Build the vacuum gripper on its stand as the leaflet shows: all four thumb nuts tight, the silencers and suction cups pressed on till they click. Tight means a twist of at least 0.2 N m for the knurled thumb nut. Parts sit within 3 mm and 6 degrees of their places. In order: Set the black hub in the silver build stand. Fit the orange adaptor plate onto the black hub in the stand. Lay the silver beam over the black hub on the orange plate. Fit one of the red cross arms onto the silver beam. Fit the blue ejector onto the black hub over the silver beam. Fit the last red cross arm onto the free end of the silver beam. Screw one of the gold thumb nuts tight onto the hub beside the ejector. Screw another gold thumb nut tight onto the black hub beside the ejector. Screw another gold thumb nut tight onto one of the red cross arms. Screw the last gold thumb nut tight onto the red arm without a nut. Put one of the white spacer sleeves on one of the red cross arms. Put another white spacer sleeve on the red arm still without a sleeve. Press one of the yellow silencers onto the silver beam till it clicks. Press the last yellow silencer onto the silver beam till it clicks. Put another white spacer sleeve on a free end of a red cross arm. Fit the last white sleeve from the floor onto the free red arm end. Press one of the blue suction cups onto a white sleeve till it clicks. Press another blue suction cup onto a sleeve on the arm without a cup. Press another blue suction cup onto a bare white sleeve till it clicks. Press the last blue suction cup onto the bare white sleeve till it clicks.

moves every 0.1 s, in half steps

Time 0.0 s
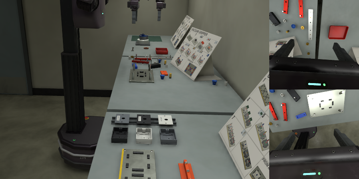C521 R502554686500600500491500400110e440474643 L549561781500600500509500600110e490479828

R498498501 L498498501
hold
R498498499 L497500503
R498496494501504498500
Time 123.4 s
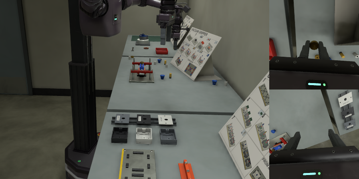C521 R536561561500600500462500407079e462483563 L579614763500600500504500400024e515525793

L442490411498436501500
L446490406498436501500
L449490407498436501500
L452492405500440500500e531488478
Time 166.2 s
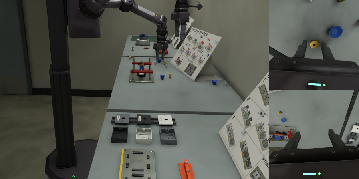C521 R557562594500600500514500401079e492482558 L552634760500600500418500443041e484531750

hold
hold
L494498500500500500460
hold
hold
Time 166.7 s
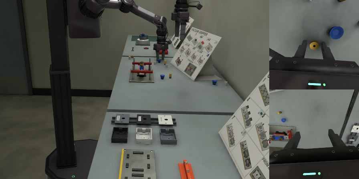C521 R557561594500600500514500401079e492482558 L553635760500600500418500443041e484532749

hold
hold
hold
hold
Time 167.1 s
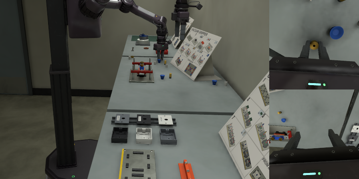C521 R557561594500600500514500401079e492482558 L553635760500600500418500443022e484532749

hold
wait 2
L494498498
hold
L494498500
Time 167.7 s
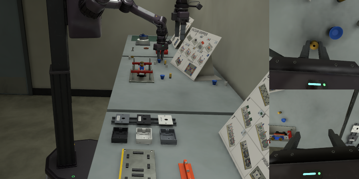C521 R557561594500600500514500401079e492482558 L552635760500600500418500443022e484532749

hold
hold
L496476500
L496452500
L496442500
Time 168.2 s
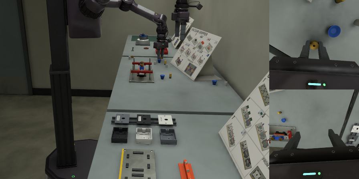C521 R557562594500600500514500401079e492482558 L552630760500600500418500443022e483528751

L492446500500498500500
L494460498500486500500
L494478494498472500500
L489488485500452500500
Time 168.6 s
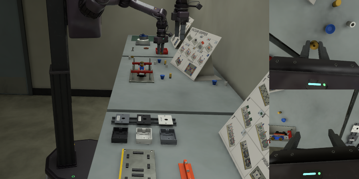C521 R557561594500600500513500401079e492482558 L552621759500600500425500434022e482523754

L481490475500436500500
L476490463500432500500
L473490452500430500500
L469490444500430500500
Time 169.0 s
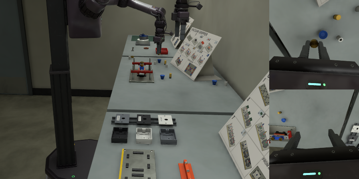C521 R557561594500600500514500401079e492482558 L548619751500600501467501406023e478524759

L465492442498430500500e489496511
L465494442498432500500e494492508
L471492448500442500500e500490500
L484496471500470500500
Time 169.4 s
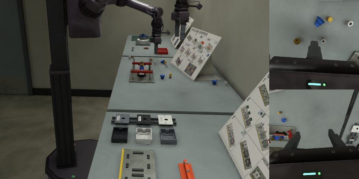C521 R557561594500600500514500401079e492481558 L541618739500600501516501401000e475522762

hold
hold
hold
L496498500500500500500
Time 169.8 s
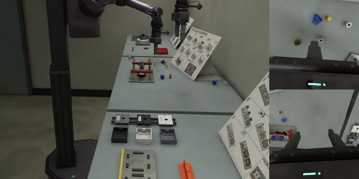C521 R557562594500600500514500401079e492481558 L541618738500600500519500402000e475522762

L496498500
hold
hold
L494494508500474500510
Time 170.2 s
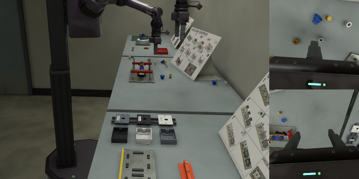C521 R557561594500600500514500401079e492481558 L541618738500600501519501402000e475522762

L489492515500448500521e496492506
L476498533500440500500e485494513
L467506550500438500531e472506526
L461508558498436500500
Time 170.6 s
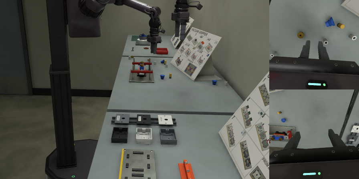C521 R557562594500600500514500401079e492481558 L536618745500600501559501419029e470522766

L465502554498436500509
L474498539500434500500
L483500523500436500504e488502507
L491508510500448500500e500502500
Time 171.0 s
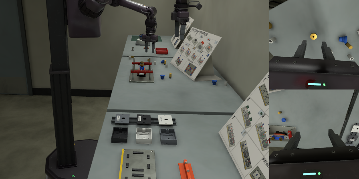C521 R557561595500600500514500401079e492481558 L531618754500600500590500457042e463524772

L496516504500462500500
L496514500500480500500
hold
L498498500
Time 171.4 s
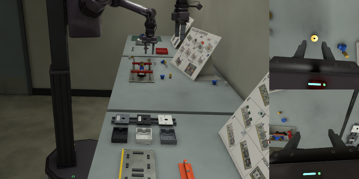C521 R557562594500600500514500401079e492481558 L531621754500600500597500474042e463525772

hold
hold
hold
L500498498
hold
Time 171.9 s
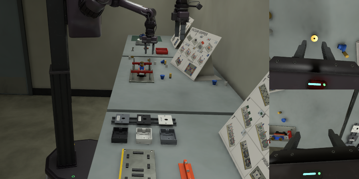C521 R557561594500600500514500401079e492481558 L531621754500600500597500474042e463525772

hold
L498500500
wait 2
Re503510510 L498518498e508518494
L498538498
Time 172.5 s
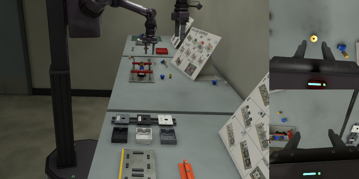C521 R557562594500600500514500401079e492482558 L531623754500600500597500474042e464526771

L496544498
L498540500
L496538500
L496532500
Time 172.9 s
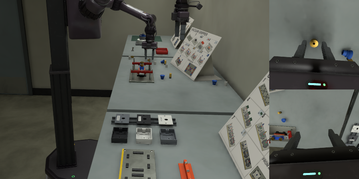C521 R557561594500600500514500401079e491483558 L531632754500600500597500474042e465531770

L498518500
hold
hold
L498496500500500500460
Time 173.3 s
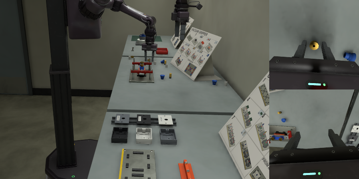C521 R557561594500600500514500401079e491483558 L531635754500600500597500474042e466532770

L498498500500500500460
L498498500500500500460
L496498500500500500462
hold
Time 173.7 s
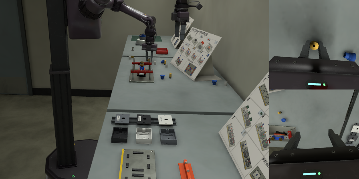C521 R557561594500600500514500401079e491483558 L531635754500600500597500474023e466532770

L498498500
hold
hold
hold
hold
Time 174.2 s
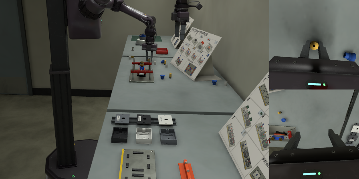C521 R557561594500600500514500401079e491483558 L531635754500600500597500474022e466532770

L498476500
L498452500
L496442500
L496446498500498500500
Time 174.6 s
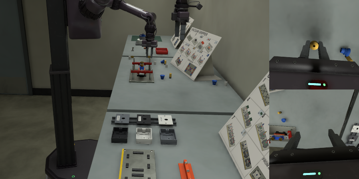C521 R557561594500600500514500401079e491483558 L531626754500600500597500474022e464529771

L496460492500486500500
Re508500506 L493472484500470500500e506482496
Re508500506 L486478461500454500500e508476494
L482476433500442500500e513474491
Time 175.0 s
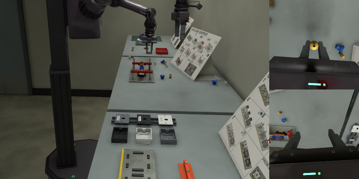C521 R557561595500600500514500401079e492483558 L530619749500600500600500495022e463524772

L475476412500438502500e521478483
L472478400500434502500e525482481
L472484396500432500500e532480474
L474488394498430500500e538484466
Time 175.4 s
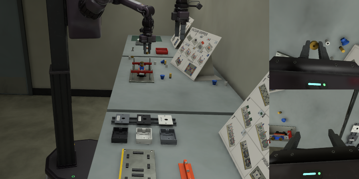C521 R557561594500600500514500401079e492482558 L524615728500600501590499544022e468519768

L474488396498430502500e540484462
L476484394498430500500e545482454
L476484396500430500500e545484450
L476484396500430500500e545482444
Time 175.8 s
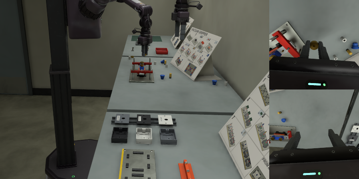C521 R557562594500600500514500401079e492483558 L519612705500600500555500584022e477515759

L477488405498434500500e541490444
L481494417498440500500e537502446
L483506439498450500500
L488512463498462500500
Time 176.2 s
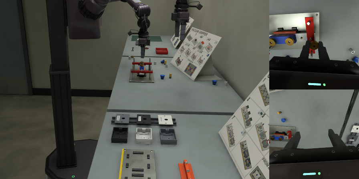C521 R557562594500600500514500401079e492483558 L515611686500600500513500599022e485515748

L493508486500480500500
L496502498500494500500
hold
hold
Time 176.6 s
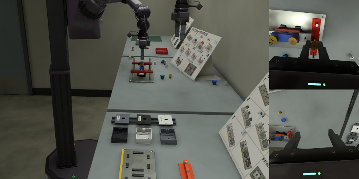C521 R557561594500600500514500401079e492483558 L515613684500600500504500600022e486517746

hold
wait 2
L498500504
hold
hold
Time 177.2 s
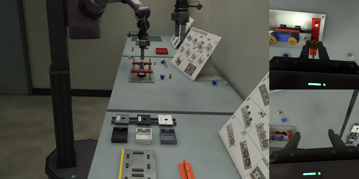C521 R557562594500600500514500401079e492483558 L515613685500600500504500600022e486517747

hold
L496504502
L494510504
L494512504
L496510502
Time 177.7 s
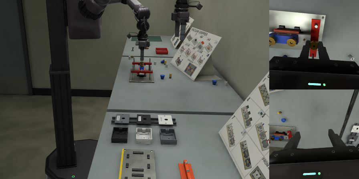C521 R557562594500600500514500401079e492483558 L514615685500600500504500600022e486518747

L498510502
L498508502
hold
L496500500
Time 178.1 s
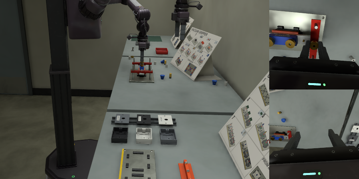C521 R557562594500600500514500401079e492483558 L514617685500600500504500600022e486519747

hold
hold
L498502502
L500506502500502500500
L500506502500516500500
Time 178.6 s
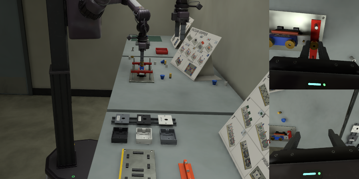C521 R557562594500600500514500401079e492483558 L515618685500600500505500600022e486520746

L498500502500536500500
L498500502500568500500e502482492
L498500502500594500500
L498500500500604500500e503474490
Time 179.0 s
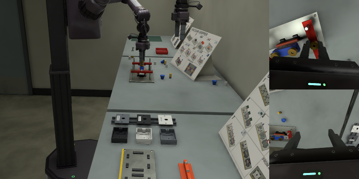C521 R557562594500600500514500401079e492483558 L515618685500600500551500586022e486516745

L498500500500606500500
L498500500500606498500e503472484
L498500500498606498500
L498500500500608500500e501470484
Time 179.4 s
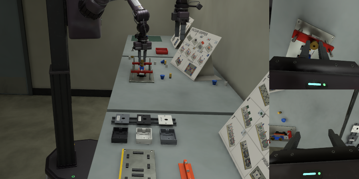C521 R557561594500600500514500401079e492483558 L515618685500600500598500522022e487510743

L498500500500608500500
L498500500500606500500
L496500502500608498500e501472478
L496500502500608498500
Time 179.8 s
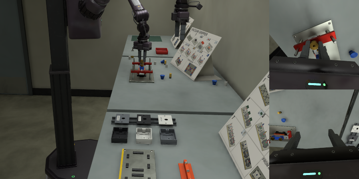C521 R557561594500600500514500401079e492483558 L515618685500600500582500443022e487504738

L498500500500606500500
L498500500500606500500e501492490
L498500500500608498500e500502502
L498500502500608500500e500500502
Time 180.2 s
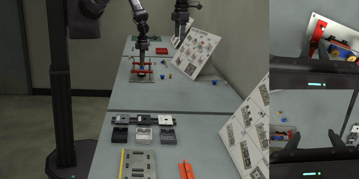C521 R557562594500600500513500401079e492483558 L515618685500600500514500401022e487501736

L498498502500606500500e502504502
L498498502500606500500
L498498502498606500500e500500498
L498498502498606500500e500504502
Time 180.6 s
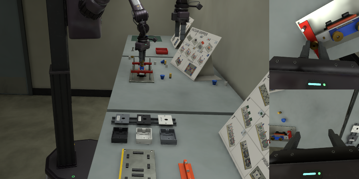C521 R557562594500600500514500401079e492483558 L515618685500600500437500422022e486500735

L498498502500608500500e502504500
L498498502500608500500e502506502
L498498502498606500500e500502500
L498498502498606500500e500502502
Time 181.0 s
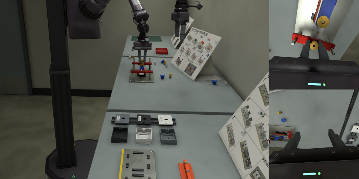C521 R557562594500600500514500401079e492483558 L515618685500600500400500493022e486500736

L496498502500608498500e502502498
L498498502500608500500e502504498
L498498502500598500510
L498498502500554498509
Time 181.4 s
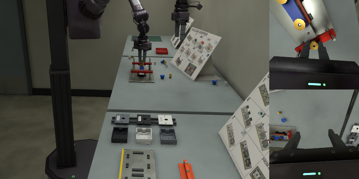C521 R557562594500600500514500401079e492483558 L515618685500600500425500566022e486500735

L498498500500502498500
L498498500500448500500
L498498500500410500500
L498500502500396500500
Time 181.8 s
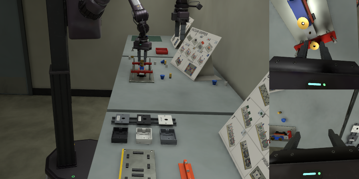C521 R557561594500600500514500401079e492483558 L515618685500600500409500541031e487502737

L496500502500392500500
L496500502500392500500
L498500502500392500500
L498498502500392500500
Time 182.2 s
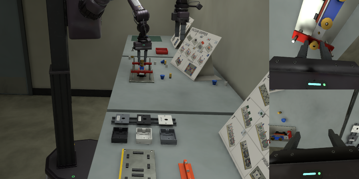C521 R557562594500600500514500401079e492483558 L515618685500600500408500460031e487510742

L496498502500392500500e499524514
L498500502500394498500
L498500502500392500500
L498498502500392500500
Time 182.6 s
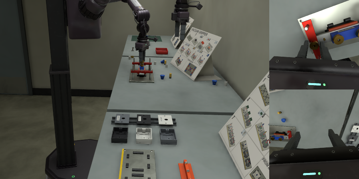C521 R557562594500600500514500401079e492483558 L515618685500600500468500405031e486516745

L498498500500392500500
L498500502500392500500e500520504
L496500502500392500500e500506502
L498498500500394500500e502500496
